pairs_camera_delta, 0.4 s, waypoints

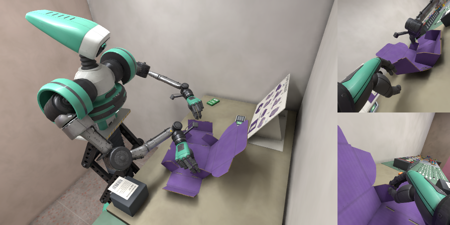R 124 263 897, 51 86 4, -24 18 -95, 0, tips 25 47 120, 29 59 127, 9 54 125, -10 43 56, -22 42 51. L 173 27 1185, 34 94 1, -15 5 99, 38, tips 15 -20 124, 24 -74 125, 6 -73 126, -10 -40 66, -21 -39 59. Base. Camera 792, -10 -83 -55

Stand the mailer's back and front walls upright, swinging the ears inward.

R: position x=+7 y=+8 z=+1 rotation rx=-0.6 ry=-0.6 rz=+1.9 grip=+1 thumb thumb_x=-6 thumb_y=+18 thumb_z=-9 index index_x=-10 index_y=-23 index_z=-9 middle middle_x=-4 middle_y=-13 middle_z=-7 ring ring_x=+0 ring_y=+0 ring_z=+0 little little_x=+0 little_y=+0 little_z=+0 | L: position x=-54 y=-34 z=-37 rotation rx=+17.4 ry=+14.8 rz=-3.7 grip=-12 thumb thumb_x=+0 thumb_y=-8 thumb_z=-1 index index_x=-1 index_y=+7 index_z=-1 middle middle_x=+0 middle_y=+6 middle_z=-1 ring ring_x=+1 ring_y=+0 ring_z=+0 little little_x=+0 little_y=+1 little_z=+0 | base forward=+0 left=+0 turn_left=+0.0
